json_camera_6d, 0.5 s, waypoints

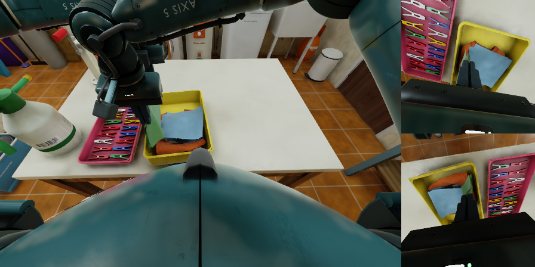R -141 -37 382, -5 52 86, -99 8 -11, 2. L -160 -168 496, 0 62 78, 99 -10 8, 2. Base. Head 0 55. Camera 1358, 0 -57 -82
{"right": {"position": [-0.141, -0.037, 0.382], "rotation": [0.126, 0.853, -0.507, -0.991, 0.082, -0.107], "gripper": 0.002}, "left": {"position": [-0.160, -0.168, 0.496], "rotation": [-0.130, -0.777, 0.615, 0.991, -0.101, 0.082], "gripper": 0.002}, "base": [0.000, 0.000, 0.000], "head": [-0.002, 0.960]}

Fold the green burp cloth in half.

{"right": {"position": [-0.129, -0.025, 0.405], "rotation": [0.121, 0.852, -0.510, -0.986, 0.044, -0.161], "gripper": 0.005}, "left": {"position": [-0.149, -0.155, 0.522], "rotation": [-0.132, -0.776, 0.617, 0.989, -0.061, 0.135], "gripper": 0.004}, "base": [0.000, 0.000, 0.000], "head": [-0.003, 0.959]}
